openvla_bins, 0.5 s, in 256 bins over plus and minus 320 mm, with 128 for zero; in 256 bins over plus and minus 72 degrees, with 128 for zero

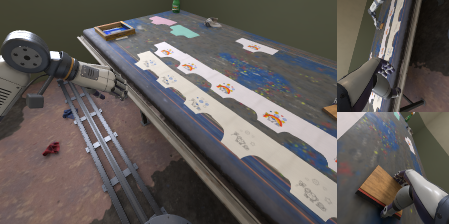R 749 -5 593, 14 59 79, -30 -74 61, 94, tips 15 -12 123, 21 96 125, 4 97 125, -12 96 121, -28 89 109. L -189 -52 480, 0 31 95, -100 1 -1, 50, tips 15 -14 124, 21 -79 125, 4 -79 126, -13 -80 122, -27 -82 110. Base. Head 0 49. Camera 458, 0 -66 -75

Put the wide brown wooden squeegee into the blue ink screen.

120 115 115 129 125 125 209 128 128 128 128 128 128 128 128 128 128 128 128 128 128 128 128 128 128 128 128 128 134 128 128 128 128 128 128 128 128 128 128 128 128 128 128 128 128 128 128 128 128
